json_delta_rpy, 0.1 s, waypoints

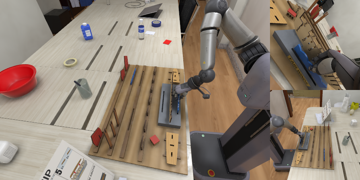R 384 -51 82, 0 -10 -100, 100 3 0, 0, tips 12 32 105, 20 46 105, 3 44 105, -9 36 47. Base. Camera 536 488 711, 12 -68 -73, -99 -12 -5

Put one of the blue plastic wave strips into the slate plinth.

{"arm": {"position": {"x": -0.8, "y": -1.5, "z": -9.8}, "rotation": {"roll": 0.7, "pitch": 0.5, "yaw": 1.3}, "grip": 0.00, "thumb": {"thumb_x": -0.5, "thumb_y": 12.4, "thumb_z": -4.1}, "index": {"index_x": -1.0, "index_y": -4.5, "index_z": -1.9}, "middle": {"middle_x": 0.8, "middle_y": -8.6, "middle_z": -4.7}, "ring": {"ring_x": 0.0, "ring_y": -0.9, "ring_z": -0.1}}, "base": {"forward": 0.5, "left": -0.5, "turn_left": 0.0}}
